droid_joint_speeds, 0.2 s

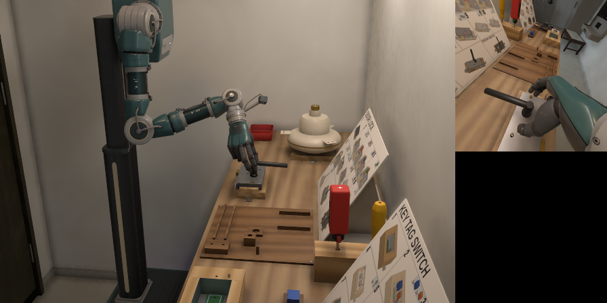R joints -3 11 -15 113 -32 -99 107, 444 -237 88, 36 0 -93, -2 -100 0, 70, tips 15 4 124, 24 89 125, 6 89 125, -10 40 66, -21 39 59. Torso joints 891. Base. Camera 606 -1760 693, -15 93 -35, 99 15 -2

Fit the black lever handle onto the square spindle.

[0.10, 0.08, -0.06, 0.36, -0.03, -0.36, -0.27, 0.27, 0.000, 0.000, 0.000, 0.000, 0.000, 0.000, 0.000, 0.000, 0.000, 0.000, 0.000, 0.000, 0.000, 0.000, 0.000, -0.003, 0.000, 0.000, 0.00]
